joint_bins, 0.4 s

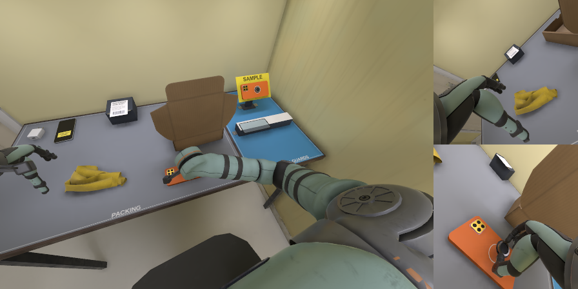R joints 37 29 -50 115 48 -118 109, 443 -87 35, 0 0 -100, 99 -12 0, 16, tips 14 19 91, 14 58 92, 5 37 54. L joints 65 80 -53 129 85 -89 95, 460 243 216, 0 0 -100, -100 0 0, 81, tips 13 10 103, 18 -89 104, 3 -90 105. Torso joints 273. Base. Camera 114 -33 575, 56 -30 -77, -43 -90 4

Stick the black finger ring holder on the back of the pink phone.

128 130 120 121 118 142 127 43 128 128 128 127 129 129 128 128 129 128 128 128 128 128 128 128 255 128 128 128 128 128 128 128 128 128 128 128 128 128
